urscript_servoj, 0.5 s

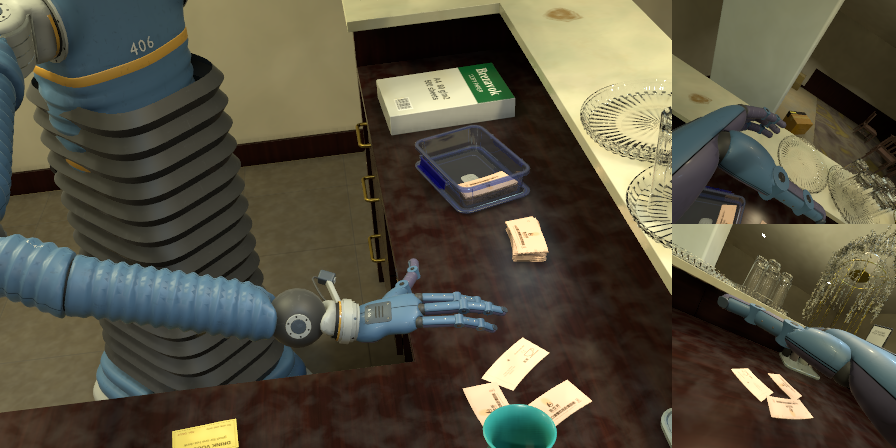R joints 76 42 -95 82 -123 -4 -139, 911 -118 844, 33 59 -74, 72 34 60, 92, tips 126 40 80, 25 135 133, 5 158 130, -13 136 132. L joints 74 65 -52 134 -153 104 -24, 670 363 1257, 92 -18 -34, -14 -98 13, 116, tips 15 27 139, 23 -111 142, 6 -111 142, -11 -111 137. Torso joints 365. Camera 1545 -929 1755, -60 58 -55, 74 66 -11
servoj([1.3261, 0.7266, -1.6639, 1.4248, -2.1382, -0.0784, -2.4322]) # right
rq_move(54) # right
set_thumb([0.126, 0.040, 0.080]) # right
set_index([0.025, 0.135, 0.133]) # right
set_middle([0.005, 0.158, 0.130]) # right
set_ring([-0.013, 0.136, 0.132]) # right
servoj([1.2958, 1.1283, -0.9014, 2.3472, -2.6707, 1.8180, -0.4140]) # left
rq_move(0) # left
set_thumb([0.015, 0.027, 0.139]) # left
set_index([0.023, -0.111, 0.142]) # left
set_middle([0.006, -0.111, 0.142]) # left
set_ring([-0.011, -0.111, 0.137]) # left
set_torso([0.365])

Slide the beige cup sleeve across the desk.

servoj([1.6189, 0.5226, -2.2213, 1.2162, -2.3676, -0.3989, -2.0984]) # right
rq_move(53) # right
set_middle([0.005, 0.157, 0.129]) # right
servoj([1.2951, 1.1290, -0.9011, 2.3475, -2.6702, 1.8169, -0.4138]) # left
